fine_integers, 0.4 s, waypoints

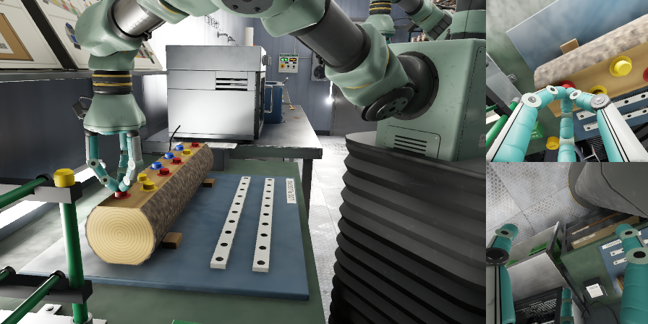R 361 -124 338, 0 0 -100, 0 100 0, 142, tips 0 -82 147, 71 41 147, -71 41 147. L 189 646 140, 0 0 -100, 87 -49 0, 0, tips 0 5 147, 7 -5 147, -7 -5 147. Base. Camera -405 731 331, 85 -46 -26, -47 -88 2
36145,-12391,33796,-14,-31389,-7,14210,0,-8182,14668,7070,4081,14674,-7069,4080,14674,18910,64599,13981,27096,15822,52,0,0,466,14657,719,-473,14660,-733,-458,14658,0,0,0

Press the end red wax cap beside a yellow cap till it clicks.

36131,-12446,33782,-12,-31398,-6,14210,0,-8180,14669,7068,4080,14675,-7068,4079,14675,18863,64484,12858,27185,15731,-2,1795,0,-1665,13231,-1973,1103,12535,1878,1115,12529,4,-11,-1
